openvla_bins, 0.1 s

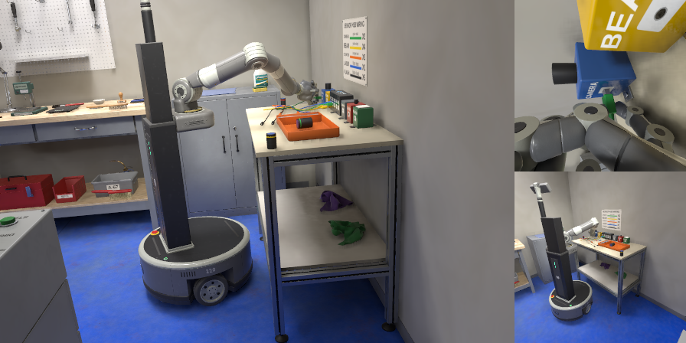R 348 -449 2529, 65 3 76, -14 99 8, 7, tips 0 0 166, 30 -53 61, 0 30 182, -30 -54 60. Base. Camera 1274, -8 -95 -30

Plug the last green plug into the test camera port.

128 128 128 126 128 128 0 128 128 128 128 128 128 128 128 128 128 128 128 128 128 128
